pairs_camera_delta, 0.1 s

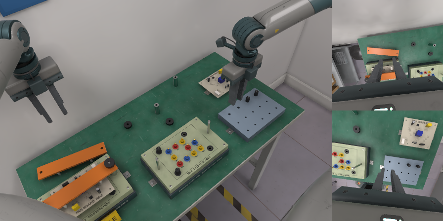R 240 -41 893, 7 64 77, 79 -50 35, 23. L -319 9 748, 7 63 77, 79 -51 34, 35. Base. Camera 819, -7 -63 -77

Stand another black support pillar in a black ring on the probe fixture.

R: position x=+54 y=-28 z=+56 rotation rx=+0.4 ry=+0.3 rz=-0.1 | L: position x=+0 y=+0 z=+0 | base forward=+0 left=+0 turn_left=+0.0
